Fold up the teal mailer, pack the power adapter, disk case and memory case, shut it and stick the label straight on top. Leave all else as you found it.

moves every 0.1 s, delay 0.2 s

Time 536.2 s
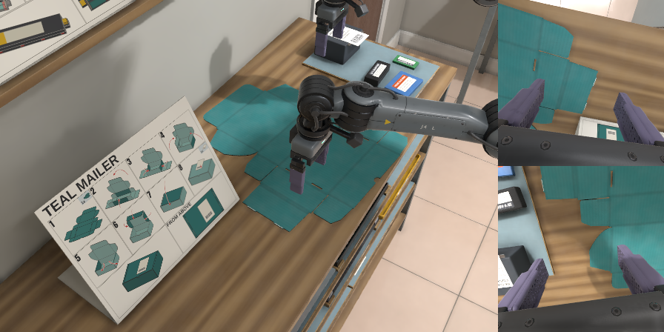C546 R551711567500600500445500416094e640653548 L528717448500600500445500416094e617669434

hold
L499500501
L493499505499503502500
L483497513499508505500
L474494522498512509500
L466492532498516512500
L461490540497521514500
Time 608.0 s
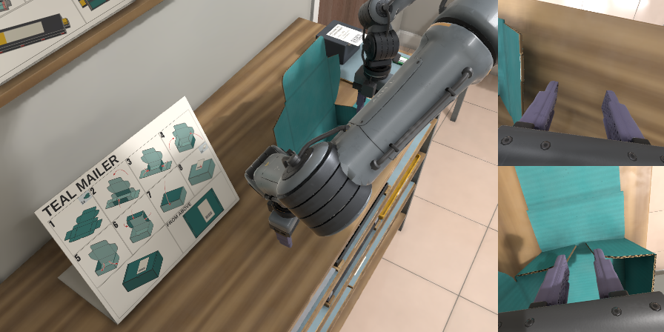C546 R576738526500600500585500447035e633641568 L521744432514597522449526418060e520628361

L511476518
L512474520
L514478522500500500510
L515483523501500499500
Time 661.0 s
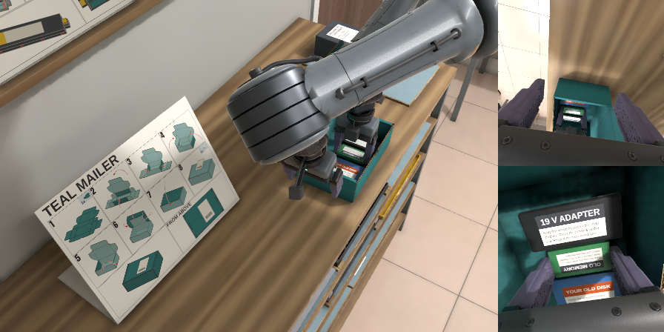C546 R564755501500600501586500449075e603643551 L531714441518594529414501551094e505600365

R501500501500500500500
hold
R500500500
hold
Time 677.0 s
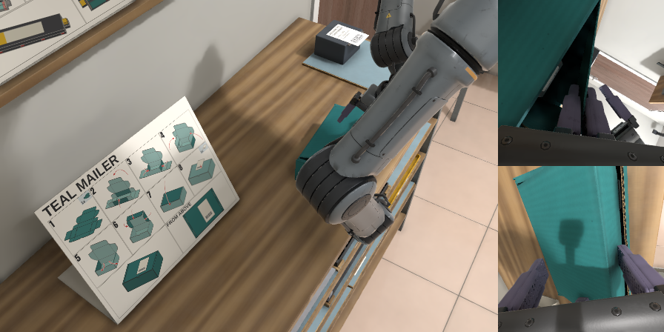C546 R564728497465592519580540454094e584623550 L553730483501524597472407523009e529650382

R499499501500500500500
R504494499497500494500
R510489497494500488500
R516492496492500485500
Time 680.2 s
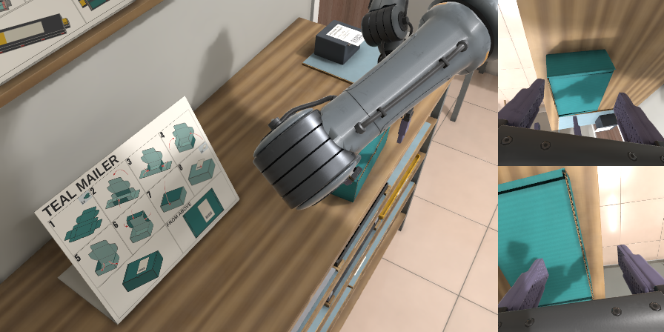C546 R577725492500600499586500450094e588620558 L540713454508587548420477555094e510610361

L494493500487495491500
L497496500491497494500
L500499500
hold
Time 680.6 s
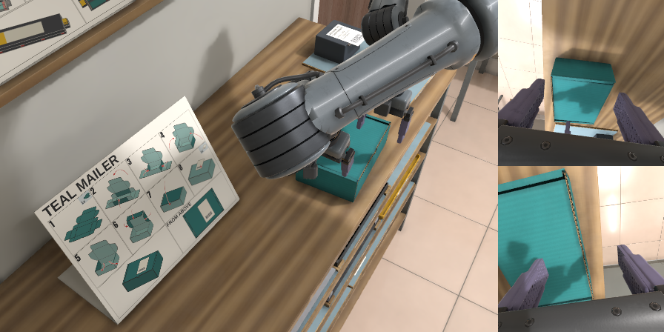C546 R577725493500600499586500450094e588620558 L537710454516594531414498550094e505608369

hold
hold
hold
L500500501
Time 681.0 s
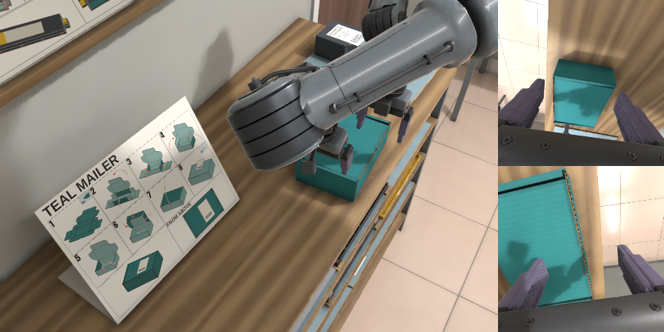C546 R577725492500600499586500450094e588620558 L537710453517594530414500550094e504608370

hold
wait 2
R503497522503500505460
R506494544506501510460
R508492555507501511460
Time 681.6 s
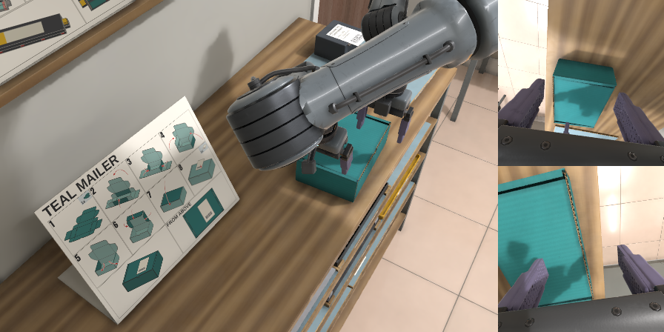C546 R577725493499600500587501450094e590619560 L537710453517594530414500550094e504608370

R507492552507501511500e540489539
R507493551507501512460e554494539
R508493552507501511469e567496538
R508493552507501511500e576494533
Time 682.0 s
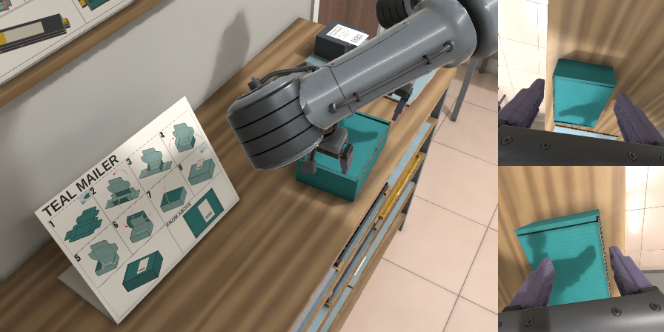C546 R580721516482598511584521450059e608614577 L537710454517594530414500550094e504608370

R507494552507501512500e578488527
R507496550507500511500e571486518 L501500500
R506497549506500511500e561489508
R506500549506501512500e554494502
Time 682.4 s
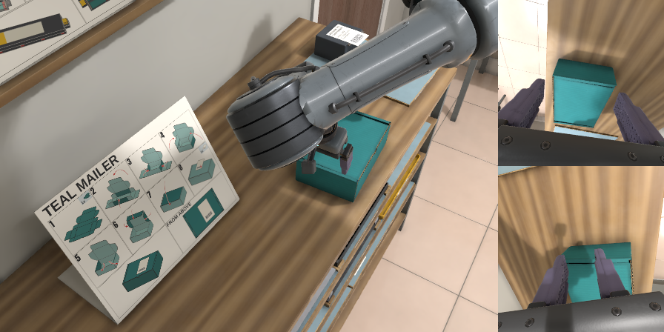C546 R584719539467592521578539452036e640610587 L537710454518594530414500550094e504608370

R506502551507501513500e548500497
R507505552508500513500e541506493
R507506552508500512500e535506492
R507508552507500512500e525507492
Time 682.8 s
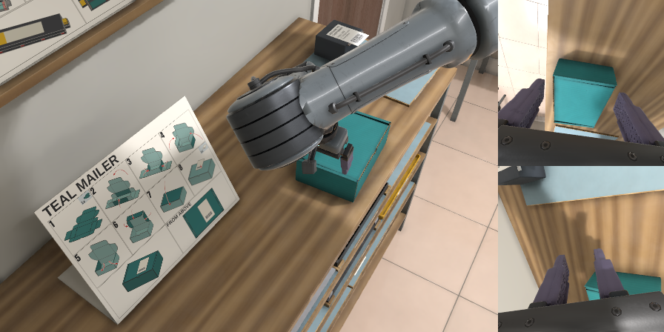C546 R588719561453583531570556456036e661610586 L537710454518594530414500550094e504608370

R506509551507501513500
R506509550507501512500
R506509550507500512500
R507509551507500512500
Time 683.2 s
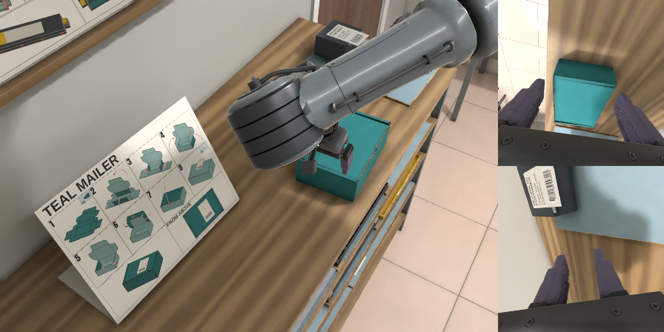C546 R592722584440569540558572462036e668612584 L537710454517594530414500550094e504608370

R508509548506501511500
R504506531504501508500
R501503511
hold
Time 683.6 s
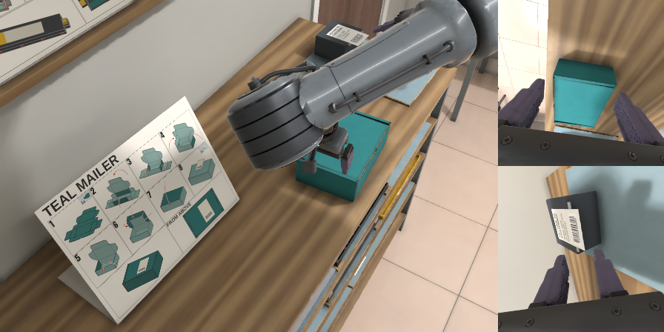C546 R595726605430554547545584470036e667618582 L537710454517594530414500550094e504608370

hold
hold
hold
R491506505
R482513510500501500500e482511499
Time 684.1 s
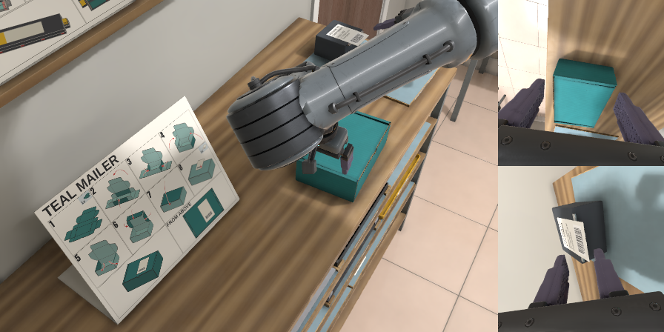C546 R595726606430553547544585470036e667619582 L537710454517594530414500550094e504608370

R477515511 L499500500
R480514511500501500500
R486511509
R490508506
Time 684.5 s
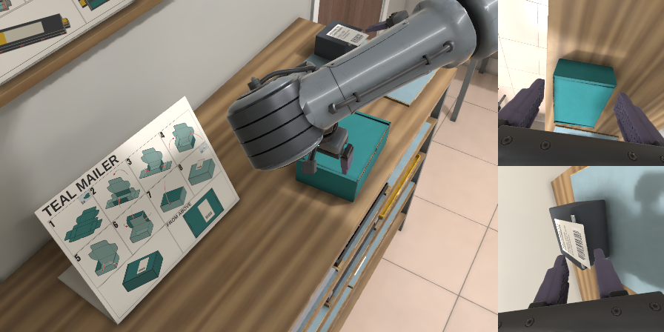C546 R587732610430553548543585470036e659624580 L537710454517594530414500550094e504608370

R493506505
R494506505
R496503503
hold
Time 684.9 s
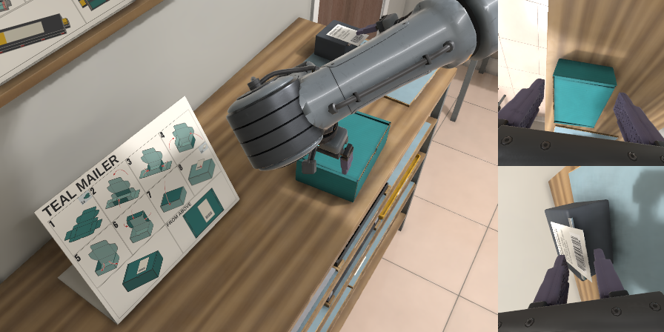C546 R583735613430553548543585470036e656628579 L537710454517594530414500550094e504608370

R500500500
R500500501500500500464
hold
hold
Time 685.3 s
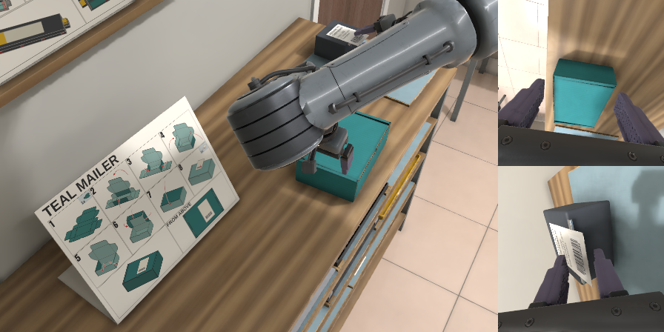C546 R583736614430553548543585470036e655628579 L537710454517594530414500550094e504608370

hold
hold
hold
hold
hold
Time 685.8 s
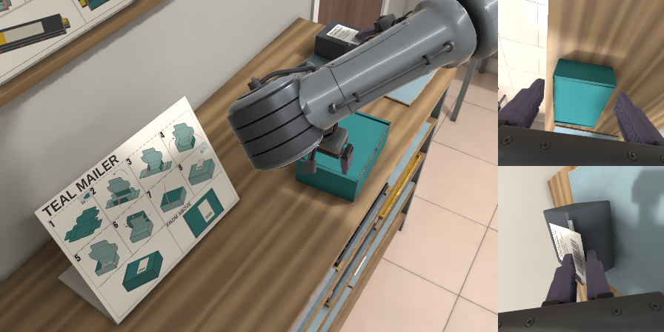C546 R582735614430553548543585470006e656627579 L537710454517594530414500550094e504608370

R504509497
R509504493
R515498489
R520492485
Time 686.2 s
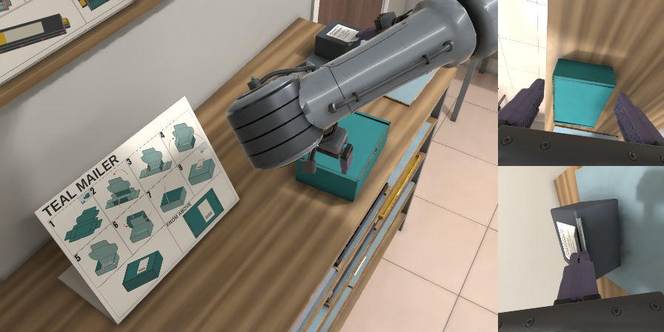C546 R582733615429550549541587471000e656627579 L537710454517594530414500550094e504608370

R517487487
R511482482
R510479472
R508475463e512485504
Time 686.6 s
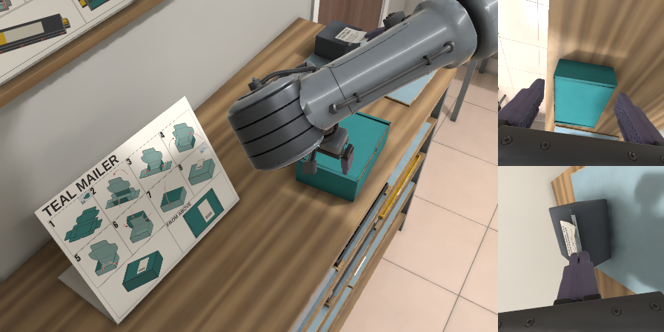C546 R589729609430553549543585470000e663621581 L537710454517594530414500550094e504608370

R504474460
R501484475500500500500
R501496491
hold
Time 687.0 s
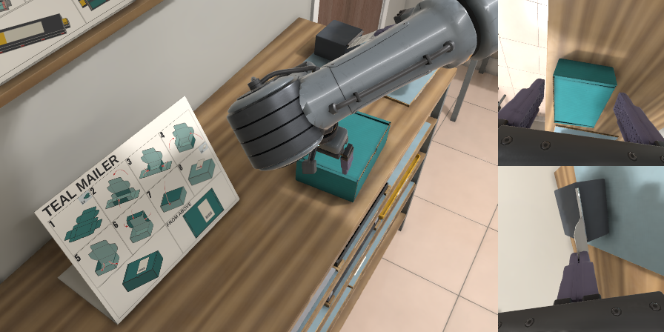C546 R591718593430553548543585469000e668616582 L537710454518594530414500550094e504608370

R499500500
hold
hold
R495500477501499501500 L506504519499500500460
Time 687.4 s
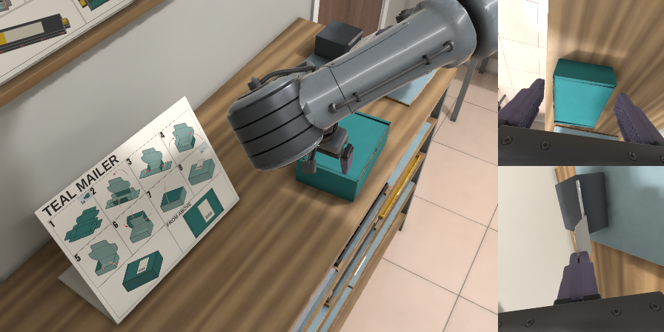C546 R592718592431553548544585469000e668616582 L537710454517594530414500550094e504608370

R489500454502499503500 L512508539498500501460
R487500445502499503500 L514509546498500501460
R487500445502498503500e491534483 L514508545498499501500e494516555
R487501446502498503500e498536477 L514508545498499501460e497514556
